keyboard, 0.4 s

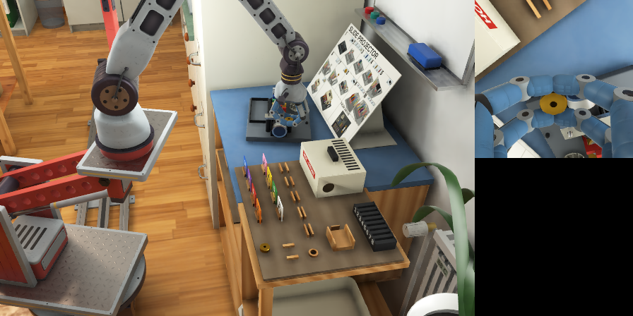R 152 807 1233, 1 100 0, -92 1 40, 0, tips 18 -6 130, 18 5 130, -18 5 131, -18 -6 131. Base. Camera 924, -1 61 79, 100 1 0

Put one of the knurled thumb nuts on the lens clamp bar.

> d12 f3 w78 q9
